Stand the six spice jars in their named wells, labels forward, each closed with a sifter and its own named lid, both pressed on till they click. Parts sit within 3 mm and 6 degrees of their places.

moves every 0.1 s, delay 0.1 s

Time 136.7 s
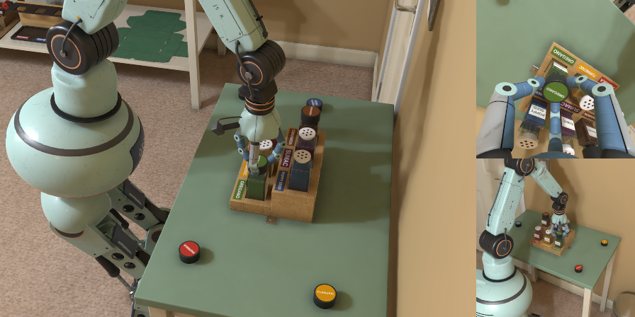C542 R509707471500600500520500598039t500473646i523514646m475513646e459580500

R500506500i467481478m534481478
R500507500
R500508500
R500511500
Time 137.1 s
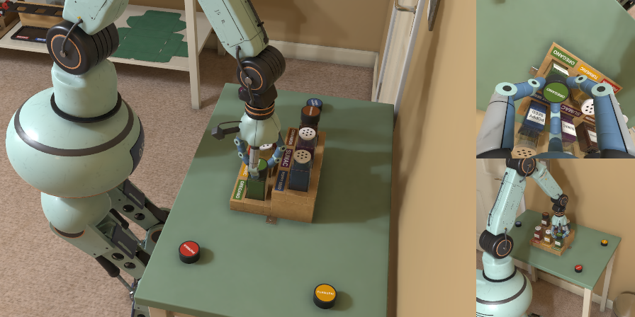C542 R510710471500600500520500598038t500474645i523514646m476514646e460581500

R500513500
R500512500
hold
hold
R500506501t500514495i481489492m518490492
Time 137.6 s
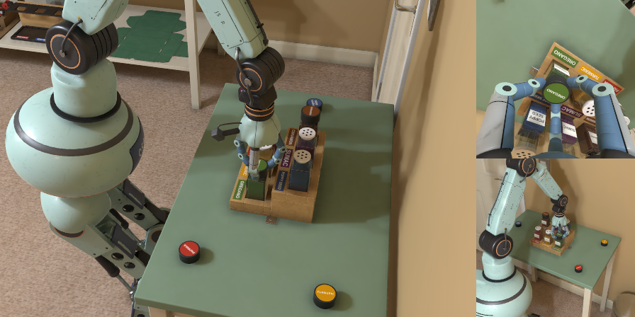C542 R510710471501600500520500598038t500474645i523514645m476514645e461581499

R500501501t500499500i499500500m501500500
R500500500t500498500i502501500m499501500
R500500500t500497500i503502500m497502500
R500498500t500490500i509505500m492505500
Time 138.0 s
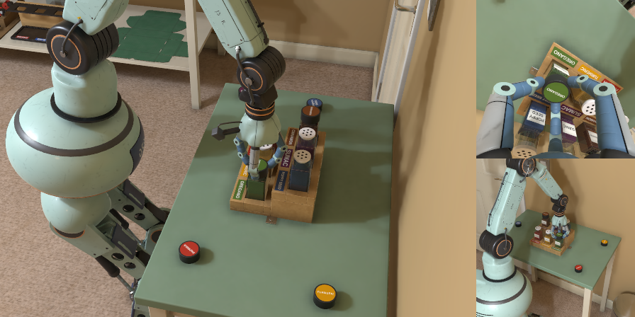C542 R510710471500600500520500598043t500471646i526515646m474515646e460581500

R500494500t500487501i512507501m489506501
R500481499i509505501m492505501
R501467497500499500500t500495501m496502501
R507457486t500499500i501500500
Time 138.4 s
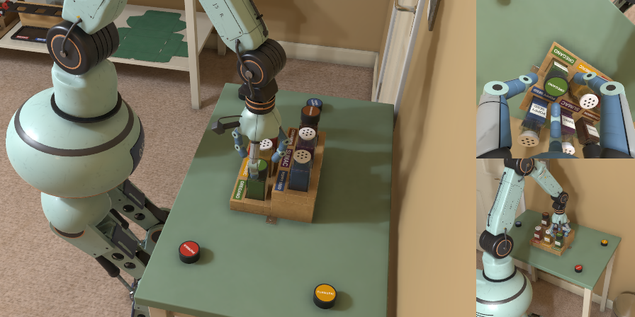C542 R510702470500600500520500598066t500459647i536521647m464520647e456577502

R514454473500498500500
R520472459500497500500
R525494448500497501500
R527515446500498501500
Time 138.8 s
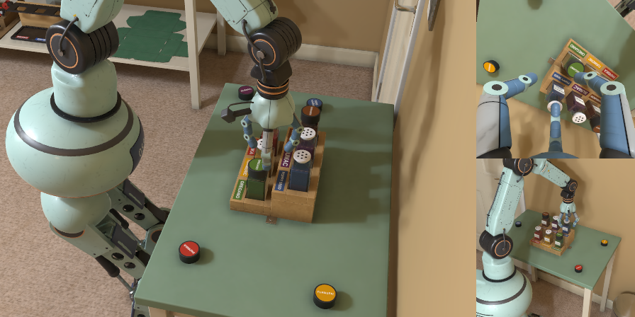C542 R518689454500600500516500599066t500459646i536520647m464520647e457580496

R526529447500497500500
R525535449500497499500
R524536450499497499500
R524535451499497499500
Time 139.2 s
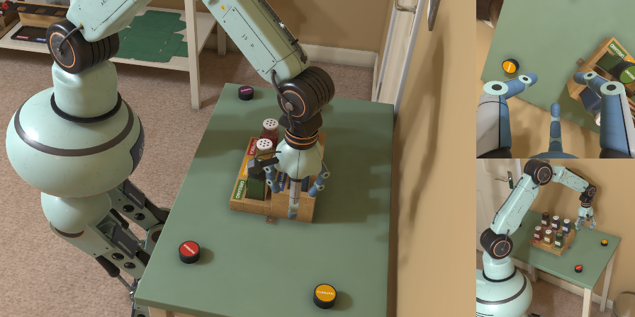C542 R529703431499600501512499599066t500459646i536520647m464520647e471597480

R525536450499498499500
R525536451499498499500
R523535453499497499500
R517531465
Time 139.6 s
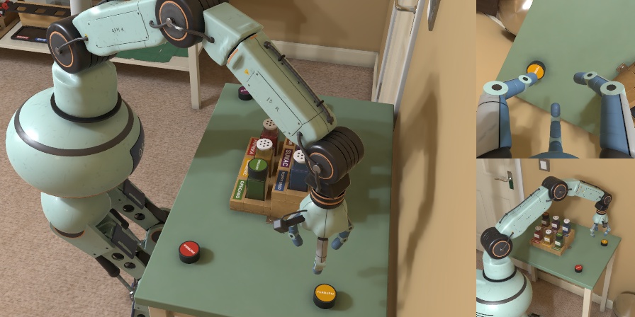C542 R539718410499600501508499600066t500459646i536520647m464520647e480623465

R510526478499499499500
R505514490499499499500
R502505497
hold
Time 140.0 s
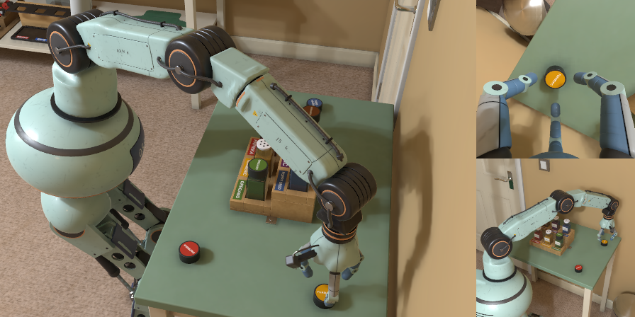C542 R542725404500600501506499600066t500459646i536520647m464520647e481634460

hold
R500511500t500505500i495498500m505498500
R499521499
R499521499i495497500m505498500
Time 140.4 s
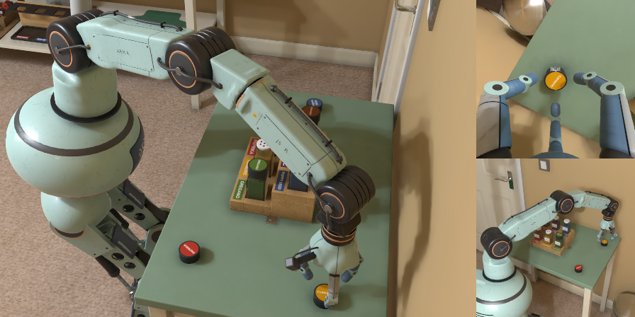C542 R542729404500600500506500600060t500462646i533519647m467519647e482637460

R500516499t500505500i496497500m505497500
R500510500t500505500i496497500m505497500
R500506500i495497500m505497500
Rt500505500i495497500m505497500
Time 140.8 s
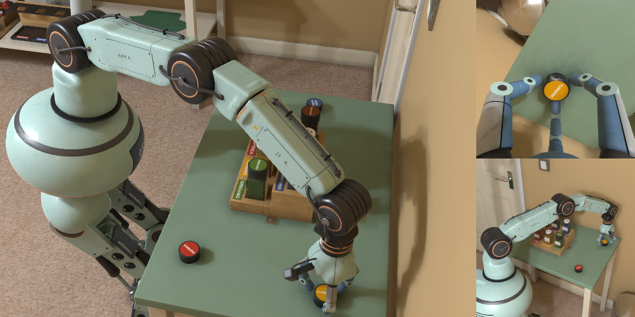C542 R542734404500600500507500600048t500468646i528516647m473516647e482640459

Rt500505500i495497500m505497500
Ri495497500m505497500
Rt500501500i498499499m502499499
Rt500505498i492496497m508495497
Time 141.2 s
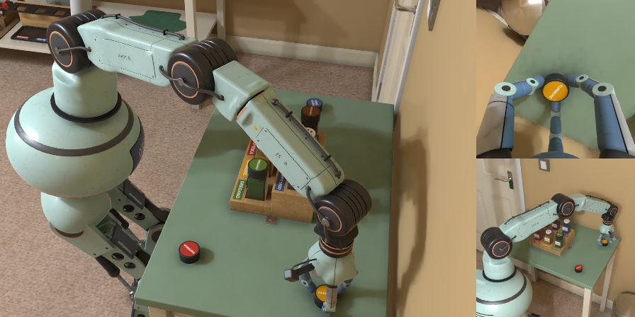C542 R542734404500600500507500600042t500470647i525514647m475515647e482640459

Rt500510496i486492494m514492494
Rt500513495i483490492m517490492
hold
R500497500
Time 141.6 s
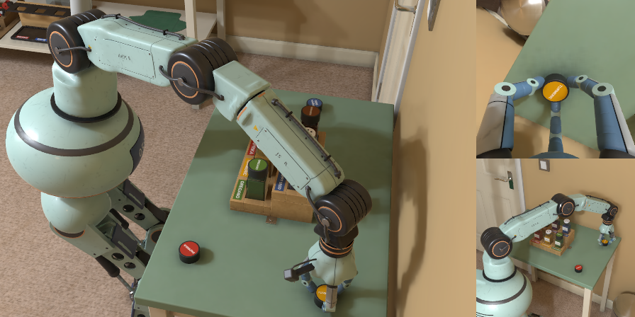C542 R542734404500600500507500600039t500472646i524513646m476514646e482640459

R499493501
R497483507500501500500
R495474515500504500500
R491468529500512500500
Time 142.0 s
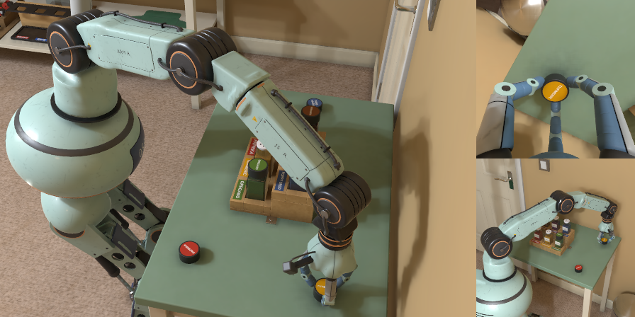C542 R541727407500600500509500600039t500472646i524513646m476514646e481630462

R487465541500520500500
R485463546500526501500
R484464547501528501500
R484464547501529501500
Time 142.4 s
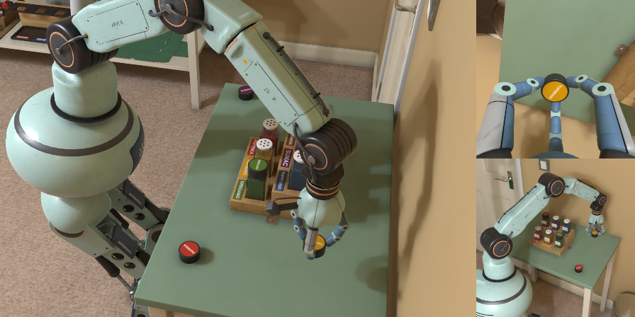C542 R535711426501600500544500590039t500472646i524513646m476514646e476605475

R485464547501529501500
R485463547501530501500
R485465547501529501500
R484469550501529501500
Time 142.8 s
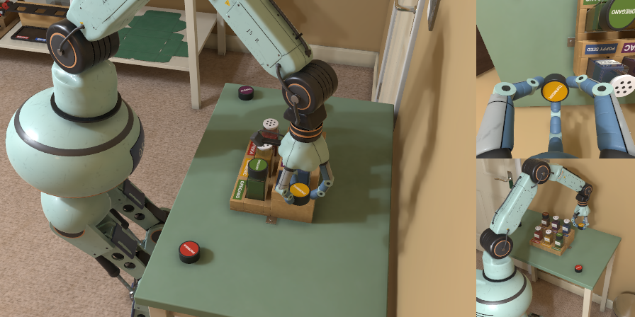C542 R528696447501600500578500562039t500472646i524513646m476514646e466588490

R483476553501529501500
R482488555501530501500
R482498557501530501500
R482505557501529501500
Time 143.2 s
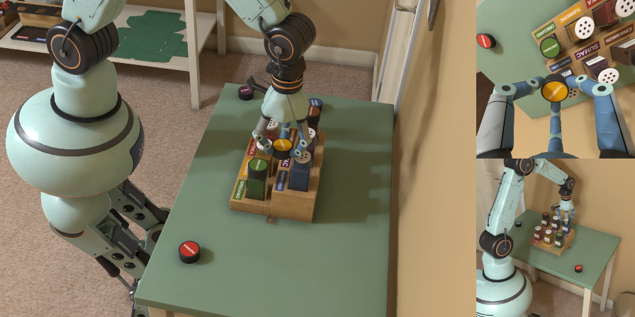C542 R520689471500600500597500522039t500472646i524513646m476514646e455577504

R483508553501528500500
R487510541501522500500
R492511527501515501500
R497508512501508501500
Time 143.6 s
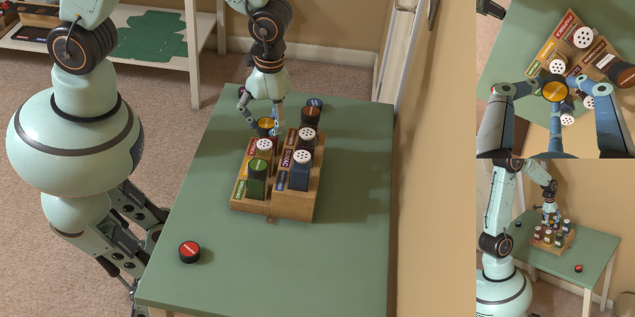C542 R514693489500600500599500489039t500471646i524513646m476514646e451574510

hold
hold
hold
R501510502
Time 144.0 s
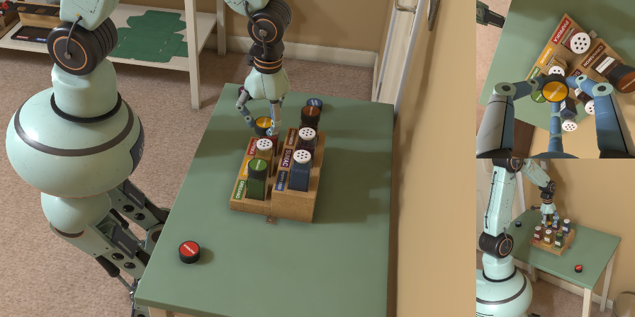C542 R514694490500600500599500487039t500471646i524513646m476514646e451574510

R502520503
R502522502
R501519501
R500516501
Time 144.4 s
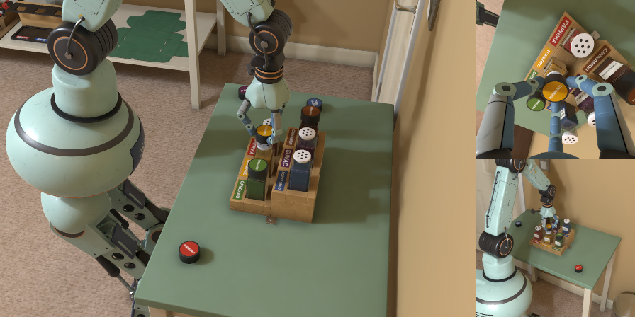C542 R515703491499600501599501487039t500471646i524513646m476514646e457577509

R499513500
R499508500
hold
Ri483492493m514490494
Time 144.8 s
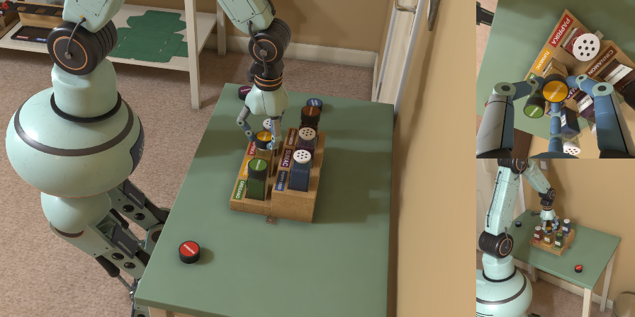C542 R514706491500600500599500487039t500472646i525513646m477514645e459578509

hold
R500502500
R500498500
R500495499
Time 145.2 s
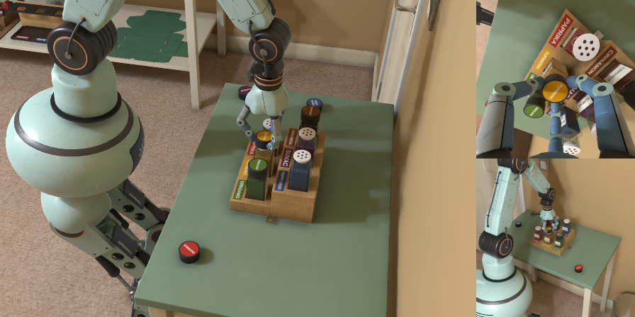C542 R515705491500600500599500487039t500472646i524514646m477514646e458578509

R500495499
R500498499
R500504499
R500509499
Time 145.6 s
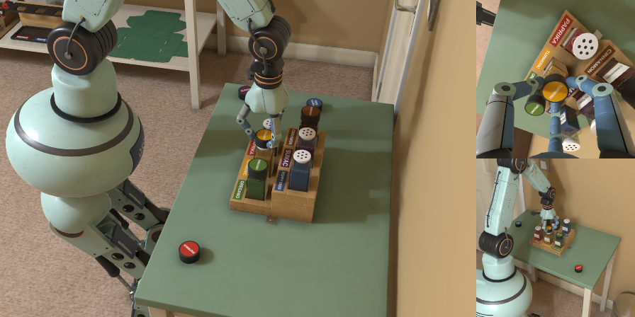C542 R514705490500600500599500487039t500472646i524514646m476513646e458578508

R500507500
hold
hold
hold
R500503500t500520492i476486487m524486488
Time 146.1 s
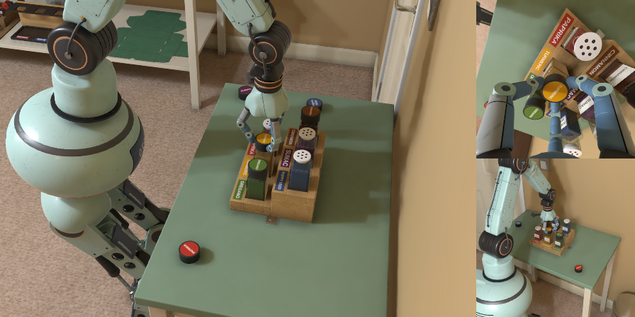C542 R514707490500600500599500487039t500472646i524514646m476513646e459578508

R500506500t500527487i467481479m533481480
R500506500t500528486i467481478m533481479
R500506500
R500507500
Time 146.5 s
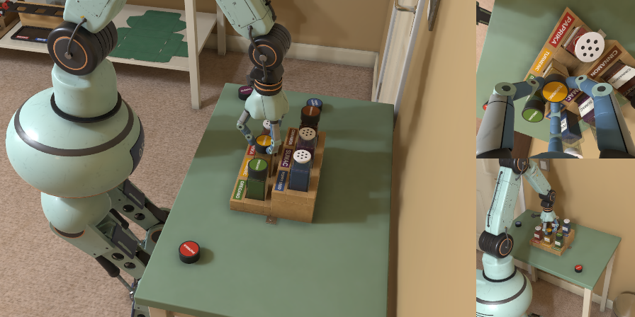C542 R514709490500600500599500487038t500473646i523513646m477514646e461579508

R500509500m533480479
R500510500
R500512500
R501512499
